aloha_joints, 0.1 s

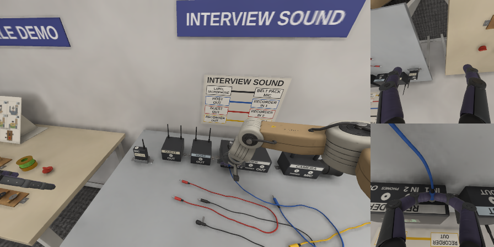R joints 88 25 -103 80 -65 -28 67, 554 -253 37, 47 -13 -87, 25 97 -1, 5, tips 0 -11 130, 0 11 132. L joints 96 81 -74 117 -80 2 17, 410 422 198, 47 -17 -87, 35 94 0, 126, tips 0 75 146, 0 -74 147. Torso joints 519. Base. Head -5 32. Camera 110 -6 560, 84 -7 -53, -9 -100 0
[1.676, 1.408, -1.286, 2.034, -1.394, 0.032, 0.298, 1.00, 0.000, 0.075, 0.146, 0.000, -0.074, 0.147, 1.543, 0.432, -1.806, 1.396, -1.126, -0.481, 1.176, 0.04, 0.000, -0.011, 0.130, 0.000, 0.011, 0.132, 0.519, 0.000, 0.000, 0.000, -0.087, 0.558]

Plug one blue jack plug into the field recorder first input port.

[1.676, 1.406, -1.286, 2.031, -1.394, 0.031, 0.297, 1.00, 0.000, 0.075, 0.146, 0.000, -0.074, 0.147, 1.541, 0.431, -1.806, 1.394, -1.125, -0.480, 1.175, 0.11, 0.000, -0.017, 0.130, 0.000, 0.016, 0.132, 0.519, 0.000, 0.000, 0.000, -0.087, 0.558]
